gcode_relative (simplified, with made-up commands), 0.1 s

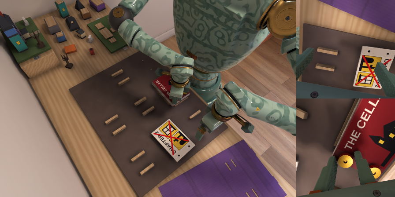R 326 80 53, 0 0 -100, -83 -56 0, 32. L 363 280 136, 0 -1 -100, 99 -11 0, 110. Base. Camera 717 342 823, -34 -38 -86, -74 67 0

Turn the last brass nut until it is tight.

T1 G91 G1 X-0.8 Y0.0 Z-0.5 A-0.2 B-0.1 C12.0 S32.2
